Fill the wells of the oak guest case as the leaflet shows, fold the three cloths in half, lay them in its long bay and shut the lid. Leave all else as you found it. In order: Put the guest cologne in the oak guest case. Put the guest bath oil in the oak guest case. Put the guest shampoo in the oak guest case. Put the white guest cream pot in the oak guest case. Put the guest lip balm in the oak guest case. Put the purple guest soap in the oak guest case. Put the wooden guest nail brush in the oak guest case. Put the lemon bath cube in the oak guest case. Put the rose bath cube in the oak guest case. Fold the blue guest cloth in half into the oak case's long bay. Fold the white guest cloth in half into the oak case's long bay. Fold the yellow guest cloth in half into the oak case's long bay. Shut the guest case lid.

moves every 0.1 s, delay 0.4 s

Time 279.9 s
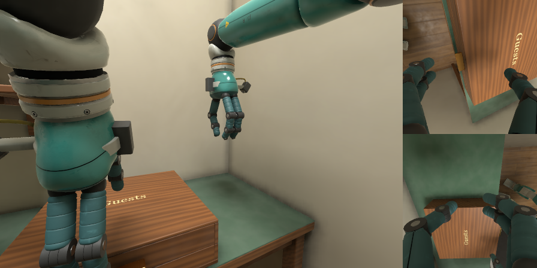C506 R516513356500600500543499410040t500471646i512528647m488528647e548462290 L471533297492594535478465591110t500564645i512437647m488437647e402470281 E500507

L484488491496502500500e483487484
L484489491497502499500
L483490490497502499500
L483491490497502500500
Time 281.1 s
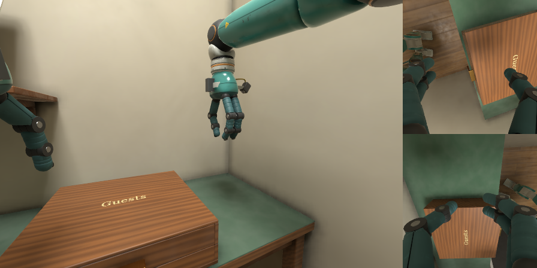C506 R516513356500600500543499410040t500471646i512528647m488528647e548462290 L452519286497598520486480597110t500564645i512437647m488437647e381459260 E500507

L500500500
hold
hold
hold
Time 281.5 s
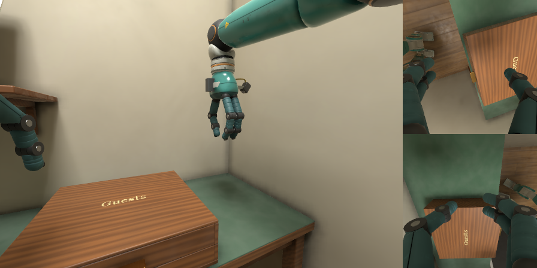C506 R516513356500600500543499410040t500471646i512528647m488528647e548462290 L450519285497598519487481597110t500564645i512437647m488437647e379458258 E500507

hold
hold
hold
hold
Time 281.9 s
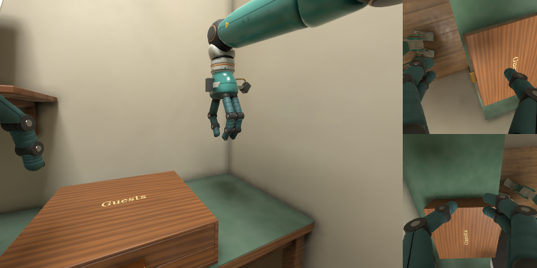C506 R516513356500600500543499410040t500471646i512528647m488528647e548462290 L450519285497598519487481597110t500564645i512437647m488437647e379458258 E500507

hold
hold
hold
hold
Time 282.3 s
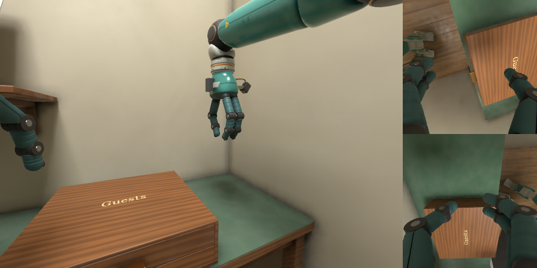C506 R516513356500600500543499410040t500471646i512528647m488528647e548462290 L450519285497598519487481597110t500564645i512437647m488437647e379458258 E500507

done
